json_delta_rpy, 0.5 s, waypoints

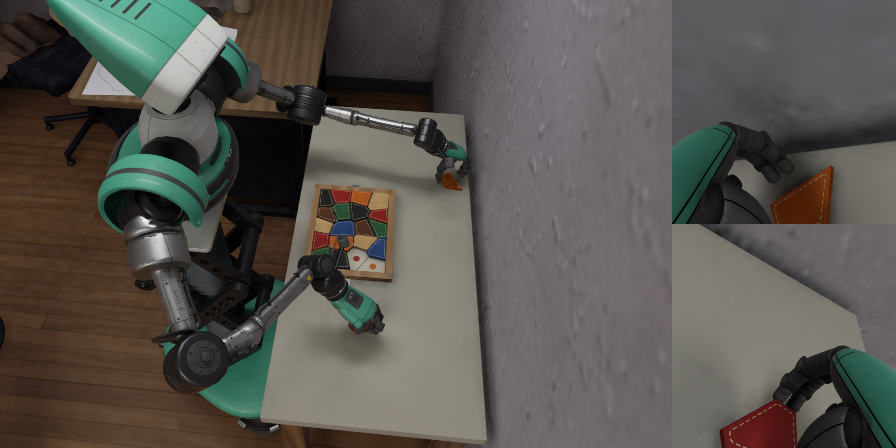R 427 -219 47, 1 -1 -100, 94 -34 1, 48, tips 15 14 124, 23 77 125, 6 77 125, -10 40 59, -22 40 54. L 660 289 32, 1 -1 -100, -87 -49 0, 56, tips 15 -11 124, 24 -82 126, 7 -83 125, -10 -40 66, -22 -39 60. Base. Camera 422 -808 1196, -6 60 -79, 100 9 0

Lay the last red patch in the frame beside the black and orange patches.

{"right": {"position": {"x": -5.3, "y": 44.9, "z": 26.8}, "rotation": {"roll": -0.3, "pitch": -2.2, "yaw": 40.0}, "grip": 0.35, "thumb": {"thumb_x": 0.8, "thumb_y": 7.9, "thumb_z": -0.3}, "index": {"index_x": -0.5, "index_y": -4.3, "index_z": -0.5}, "middle": {"middle_x": 0.0, "middle_y": -4.2, "middle_z": -0.8}, "ring": {"ring_x": 0.0, "ring_y": 1.7, "ring_z": -1.7}, "little": {"little_x": 0.1, "little_y": 0.9, "little_z": -1.3}}, "left": {"position": {"x": -0.4, "y": -0.5, "z": 0.2}, "rotation": {"roll": -0.1, "pitch": 0.1, "yaw": -0.9}, "grip": 0.58, "thumb": {"thumb_x": 0.1, "thumb_y": 0.1, "thumb_z": -0.1}, "index": {"index_x": 0.0, "index_y": 0.8, "index_z": 0.0}, "middle": {"middle_x": -0.2, "middle_y": -0.7, "middle_z": 0.0}, "ring": {"ring_x": 0.5, "ring_y": 0.3, "ring_z": -0.4}, "little": {"little_x": 0.2, "little_y": 0.0, "little_z": 0.1}}, "base": {"forward": -0.1, "left": -0.9, "turn_left": 0.0}}
